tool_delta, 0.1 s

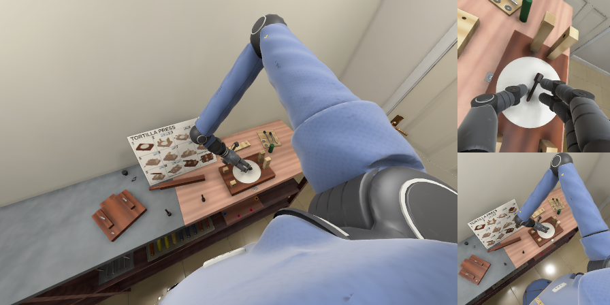R 88 738 535, 60 79 10, 55 -32 -77, 22, tips 0 -23 177, 15 21 178, -15 21 178. Base. Head -30 49. Camera 1701, 0 76 66, 100 0 0

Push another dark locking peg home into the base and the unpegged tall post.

R513510508508485503501t500500501i500501500m500500500 B500500501
